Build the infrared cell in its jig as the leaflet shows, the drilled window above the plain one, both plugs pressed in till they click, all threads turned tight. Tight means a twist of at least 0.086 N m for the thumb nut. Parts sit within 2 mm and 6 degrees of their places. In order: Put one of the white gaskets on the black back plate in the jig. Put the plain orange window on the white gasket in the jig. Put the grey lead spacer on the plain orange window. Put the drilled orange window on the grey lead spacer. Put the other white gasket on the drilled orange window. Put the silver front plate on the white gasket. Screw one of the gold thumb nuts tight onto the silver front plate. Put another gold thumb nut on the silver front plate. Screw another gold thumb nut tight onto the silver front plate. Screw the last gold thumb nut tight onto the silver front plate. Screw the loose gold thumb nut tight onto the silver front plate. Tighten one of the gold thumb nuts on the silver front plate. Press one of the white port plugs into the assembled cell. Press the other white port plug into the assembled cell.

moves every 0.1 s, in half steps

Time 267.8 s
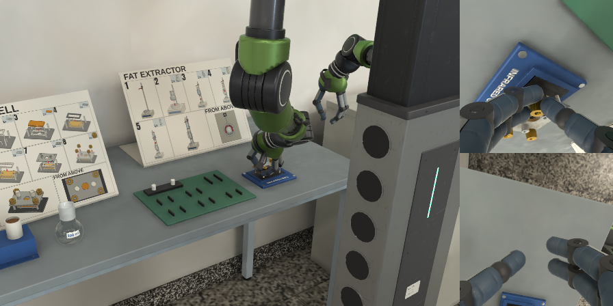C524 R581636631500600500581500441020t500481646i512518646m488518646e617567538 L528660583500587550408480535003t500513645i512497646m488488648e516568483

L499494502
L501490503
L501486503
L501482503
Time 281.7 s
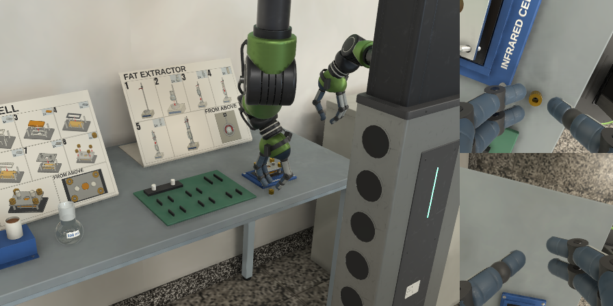C524 R581636631500600500581500441020t500481646i512518646m488518646e617567538 L534662567501600506578503437020t500519646i512482647m488482646e521569497

hold
L500498496
hold
hold
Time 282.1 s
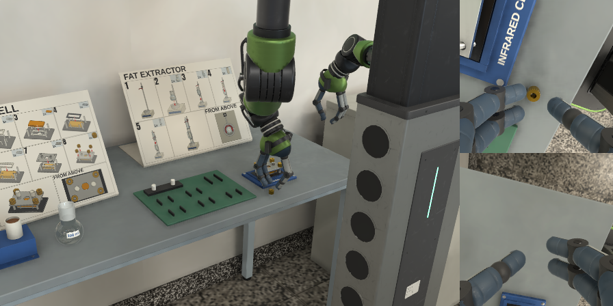C524 R581636631500600500581500441020t500481646i512518646m488518646e617567538 L534662567500600500578500437020t500519646i512482647m488482646e521569500

hold
hold
hold
L501510498t500498499i500501500m500501500
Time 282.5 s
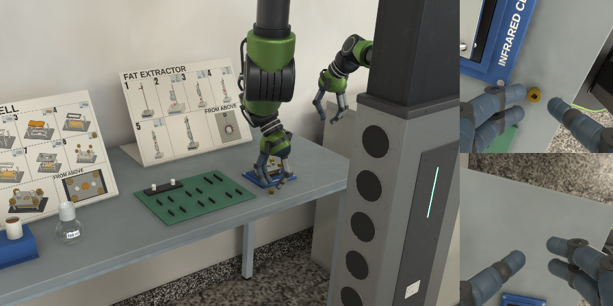C524 R581636631500600500581500441020t500481646i512518646m488518646e617567538 L534662567500600500578500437020t500519646i512482647m488482646e521569500

L502520497t500494498i500504499m500503499
L501526498t500498500i500501500m500501500
L501524498t500496499i500503499m500503499
L499516497t500497501i500504501m500504501
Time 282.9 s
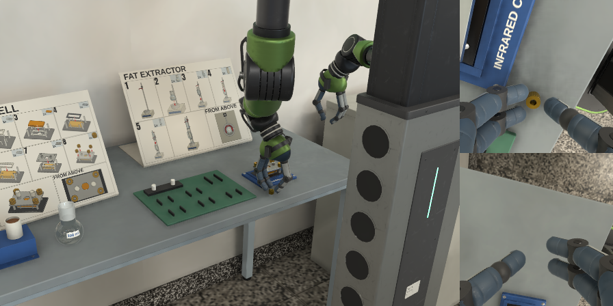C524 R581636631500600500581500441020t500481646i512518646m488518646e617567538 L534665567500600500578500437015t500516645i512484646m488483646e521569502

Li500504500
Lt500497501i500504501m500504501
Lt500496500i500505500m500505500
Lt500495500i500505500m500506500
